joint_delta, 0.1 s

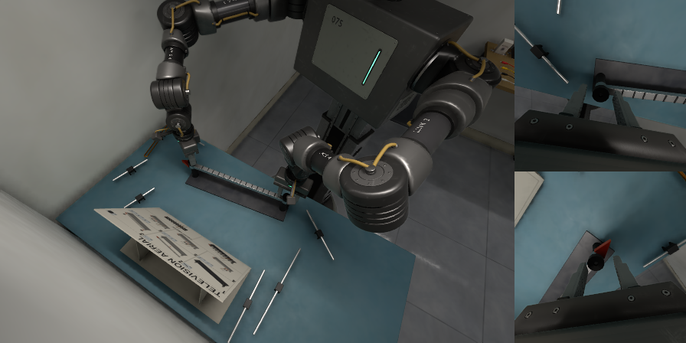R joints 81 27 -103 84 -73 -6 -22, 546 -229 123, -1 0 -100, -19 -98 0, 46. L joints 88 10 -121 119 -63 -17 39, 368 111 120, 0 0 -100, 40 -91 0, 47. Torso joints 859. Base. Camera 745 313 861, -40 -39 -83, -77 63 8

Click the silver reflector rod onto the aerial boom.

R538547467524507522413500 L537544501510494510457500
